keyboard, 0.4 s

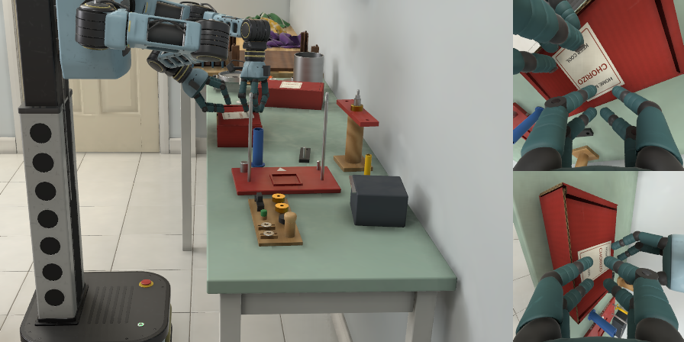R -84 546 2019, 79 61 7, 61 -79 5, 14, tips 18 -15 131, 19 15 131, -19 15 131, -19 -15 131. L 5 555 2016, 0 98 -20, 48 17 86, 20, tips 17 27 134, 19 -10 132, -19 -10 131, -19 10 131. Base. Camera 644, 1 35 94, 100 -2 0

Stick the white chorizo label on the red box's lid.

R> a27 r3 s1 x1 L> d1 f1 w1 x17 thumb 2 -12 -3
